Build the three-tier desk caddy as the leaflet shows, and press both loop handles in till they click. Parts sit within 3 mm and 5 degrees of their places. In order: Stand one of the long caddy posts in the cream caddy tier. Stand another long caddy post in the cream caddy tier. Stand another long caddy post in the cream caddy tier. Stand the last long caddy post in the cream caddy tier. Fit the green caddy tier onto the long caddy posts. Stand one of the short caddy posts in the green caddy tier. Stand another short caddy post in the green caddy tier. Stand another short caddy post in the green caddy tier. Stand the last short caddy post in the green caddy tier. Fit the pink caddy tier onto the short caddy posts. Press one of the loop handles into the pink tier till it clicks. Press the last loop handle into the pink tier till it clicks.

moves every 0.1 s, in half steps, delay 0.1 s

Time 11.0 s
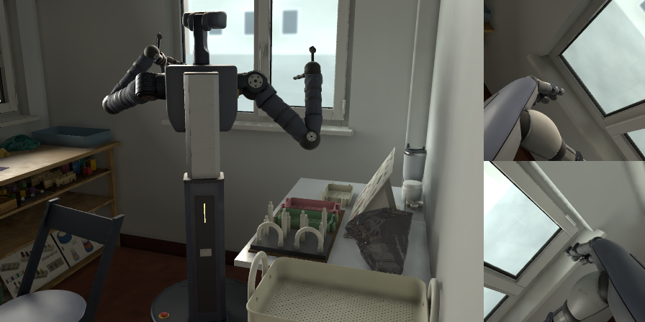C514 R577539802452528583588517544096t515488623i521606624m504606625r487607622l472604602e571594716 L417525848583533546555475420096t515512623i521394624m504394625r487393622l472396602e345566783

B546501521
B543501520
L501498496 B539501519
R501498496 B536501516
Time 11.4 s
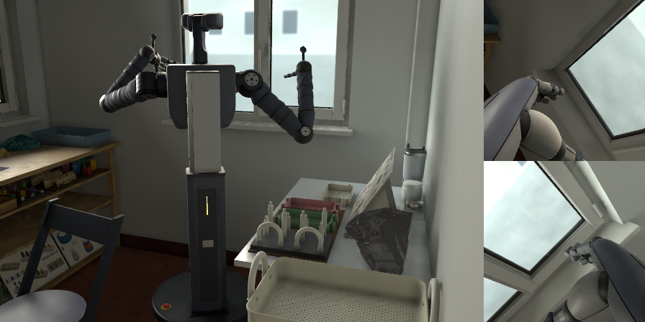C514 R567539831446528580584517551096t515488623i521606624m504606625r487607622l472604602e568594745 L405525865579533552560475424096t515512623i521394624m504394625r487393622l472396602e338566795

B532501514
B529500512
B525500510
B521500509
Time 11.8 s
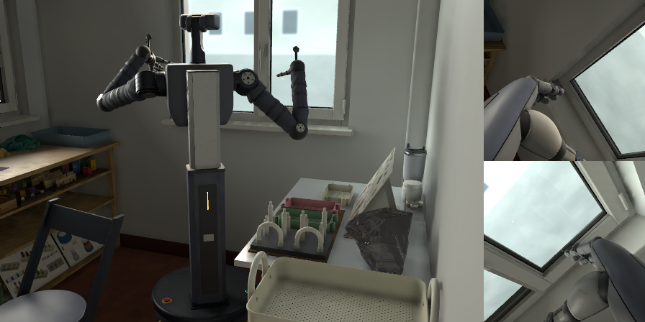C514 R560538850443528577582517555096t515488623i521606624m504606625r487607622l472604602e565594764 L396525876576533556564475427096t515512623i521394624m504394625r487393622l472396602e332565803

B517500508
B513500506
B509500505
B504500504
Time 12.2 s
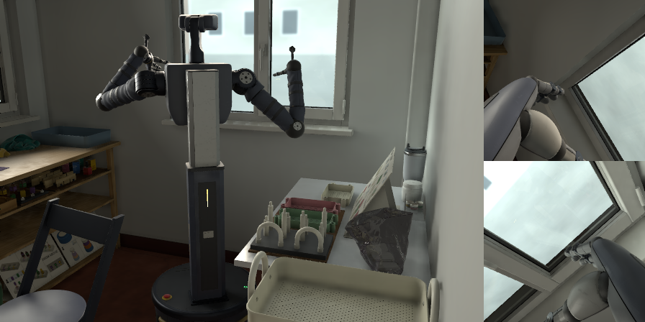C514 R556538860441528576581517557096t515488623i521606624m504606625r487607622l472604602e563594774 L392525882575533557565475429096t515512623i521394624m504394625r487393622l472396602e330565808

B501500502
B500500497
B500500491
B500500483
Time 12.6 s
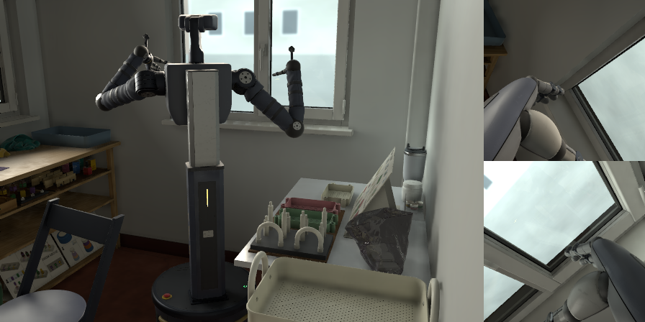C514 R556538861441528576581517557096t515488623i521606624m504606625r487607622l472604602e563594776 L392525883575533557565475429096t515512623i521394624m504394625r487393622l472396602e329565809

B500500476
L504500501 B500500469
R503500497 B500500463
B500500457
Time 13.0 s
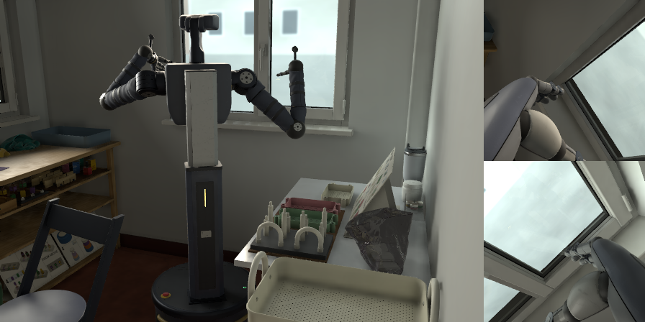C514 R562538854446528580584517551096t515488623i521606624m504606625r487607622l472604602e564594768 L400525887579533552560475425096t515512623i521394624m504394625r487393622l472396602e333565817

B500500452
B500500447
L501500502 B500500442
L502500501 B500500437
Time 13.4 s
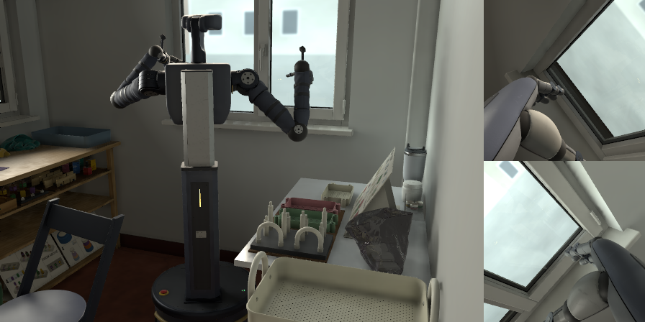C514 R575538837458528586591517539096t515488623i521606624m504606625r487607622l472604602e564594752 L419525893585533541549475417096t515512623i521394624m504394625r487393622l472396602e343565834

R501500498 B500500432
B500500428
R501500498 B500500425
B501500423
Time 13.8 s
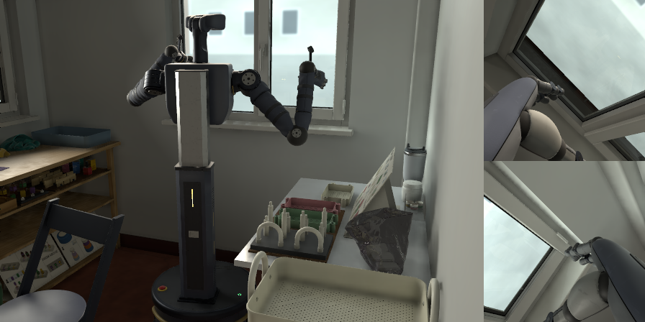C514 R588538810476528593597517520096t515488623i521606624m504606625r487607622l472604602e560594729 L447525896592533523532475409096t515512623i521394624m504394625r487393622l472396602e360565854

L500500500 B501500420
B500500417
B500500416
B500500415
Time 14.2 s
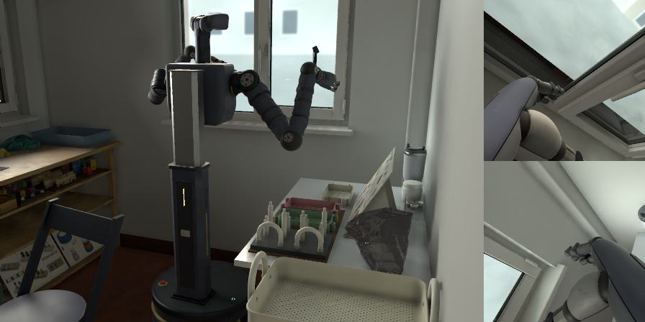C514 R597538776499528596598517496096t515488623i521606624m504606625r487607622l472604602e550594704 L480525894594533500509475404096t515512623i521394624m504394625r487393622l472396602e385566873

B500500414
B500500413
B501500414
B501500415
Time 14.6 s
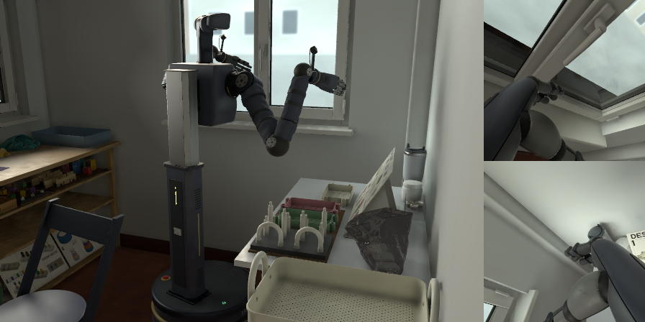C514 R596538738523528593594517471096t515488623i521606624m504606625r487607622l472604602e533594681 L513525882591533476484475405096t515512623i521394624m504394625r487393622l472396602e417566886

B500500416
B500500418
B500500421
B500500423
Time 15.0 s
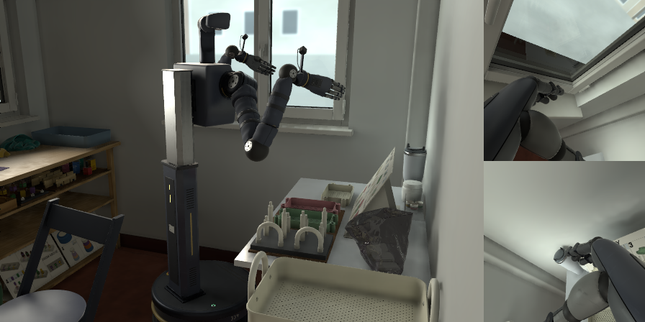C514 R587538703546528584584517449096t515488623i521606624m504606625r487607622l472604602e511594663 L542525862582533454461475412096t515512623i521394624m504394625r487393622l472396602e450566890

B500500426
B500500430
B500500435
B500500439
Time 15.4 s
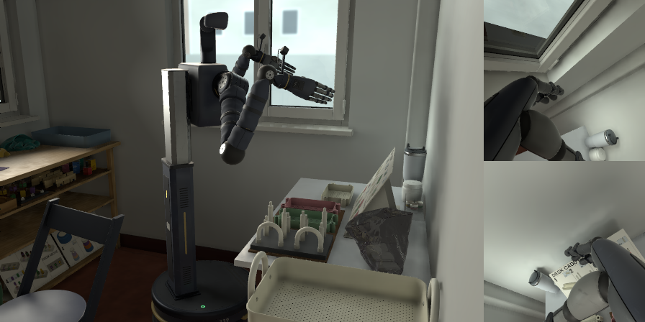C514 R571538674563528572570517431096t515488623i521606624m504606625r487607622l472604602e488594652 L563525839570533437442475422096t515512623i521394624m504394625r487393622l472396602e479565887

B501500443
B501500448
R501500502 L499500502 B500501454
B500500460
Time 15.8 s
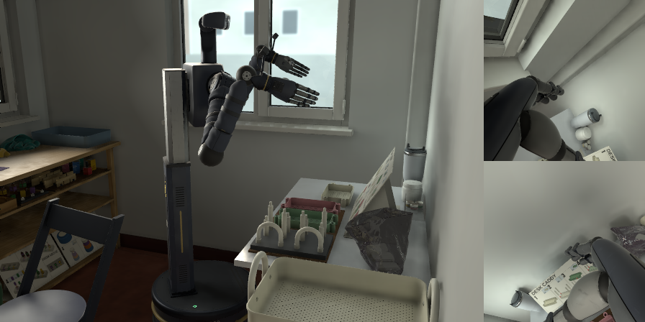C514 R555538655575528560558517420096t515488623i521606624m504606625r487607622l472604602e470594647 L575525819558533426430475434096t515512623i521394624m504394625r487393622l472396602e501565881

B500500466
B500500472
B500500478
R501500502 L499500502 B500500484
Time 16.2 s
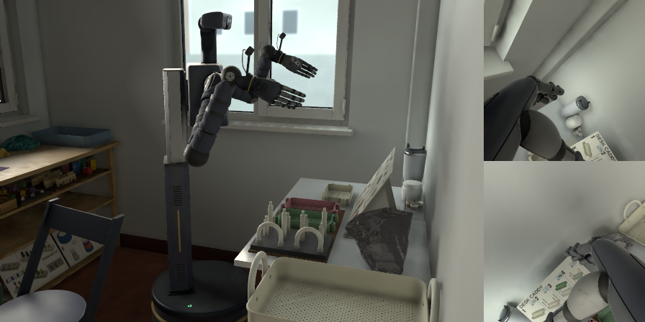C514 R543538644581528552549517414096t515488623i521606624m504606625r487607622l472604602e458594646 L581525805550533420423475441096t515512623i521394624m504394625r487393622l472396602e513565875

R503500503 L499500504 B500500491
hold
hold
hold
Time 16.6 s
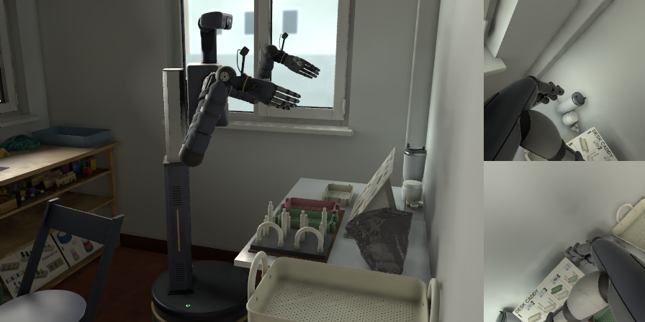C514 R540538642583528549546517413096t515488623i521606624m504606625r487607622l472604602e454594646 L582525802548533418421475444096t515512623i521394624m504394625r487393622l472396602e517566873

hold
hold
hold
Rr500497501
Ri501500500m501500500r500476499l501488505
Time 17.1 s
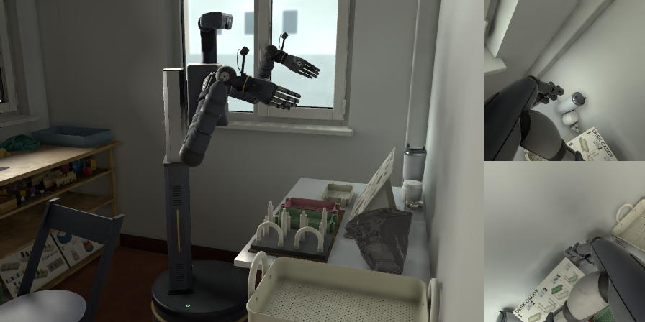C514 R540538642583528549546517413096t515488623i521606624m504606625r487607622l472604602e454594646 L582525802548533418421475444096t515512623i521394624m504394625r487393622l472396602e517566873

Ri502500500m502500500r501442481l504457504
Ri502500500r502441455l507438480
Rr503463450l506451456
Rr502490468l503479457
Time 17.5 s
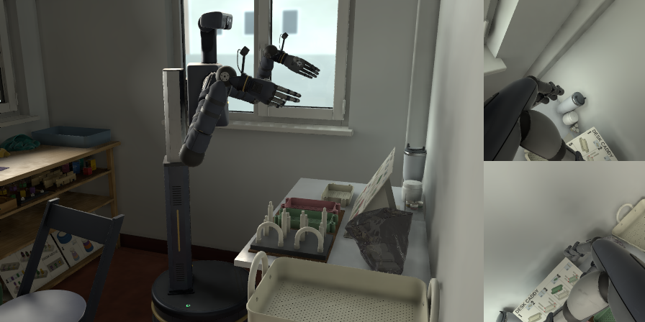C514 R540538642582528549546517413096t515488623i523605624m506606625r489543590l477547595e454594646 L582525802548533418421475444096t515512623i521394624m504394625r487393622l472396602e517566873

Rl500498479
Rl500500495
R500504500t500505501i500491501m500494500r500500496l500501496
R497520495497502503500t500512501i500485501m500488500
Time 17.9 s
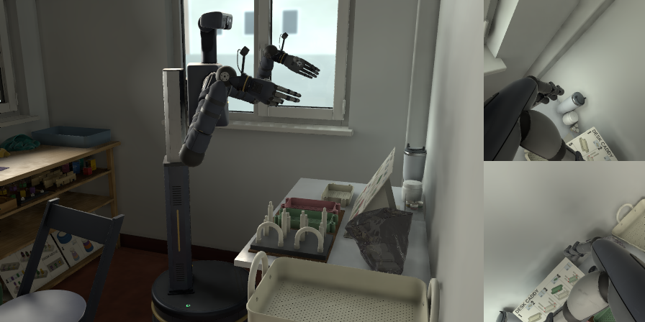C514 R540538642582528549546517413096t515488623i523605624m506606625r490540570l479538563e454594646 L582525802548533418421475444096t515512623i521394624m504394625r487393622l472396602e517566873

R493542488493504508500t500512501i501486500m500488500
R491566481488506513500t500513500i501489500m500488500
R491584474484508518500t500512500i500488500m500488500
R488594471485510521500t500513500i500487500m500488500
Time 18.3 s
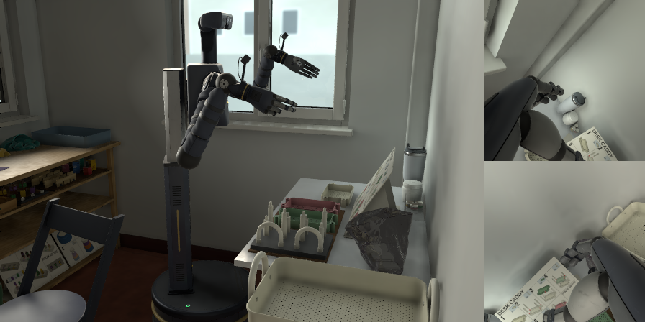C514 R539550639582537544542515410070t515503624i524587625m506591625r490540566l478539559e450598651 L582525802548533418421475444096t515512623i521394624m504394625r487393622l472396602e517566873

R488598471485512521500t500512500i500488500m501488500
R488600471485512521500t500511500i500495500m501488500
R490600472485512523500t500508500i500496500m500495500
R488600471485512523500t500502500m500495500
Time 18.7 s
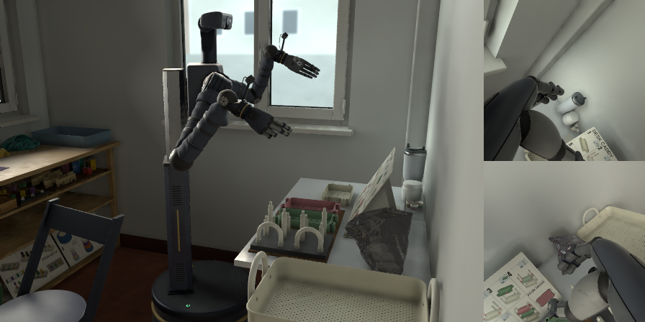C514 R536572632578553533532511406042t515518624i524574625m507575625r490540566l478539559e442603662 L582525802548533418421475444096t515512623i521394624m504394625r487393622l472396602e517565873

R488598471487512523500t500502500
R490598472487512523500t500503499i500498499m500496499r500501499
R490598472487512523500t499500500i500499500m500499500e483508535
R490600472489514522500t500503500i500498500m500498500e488508532
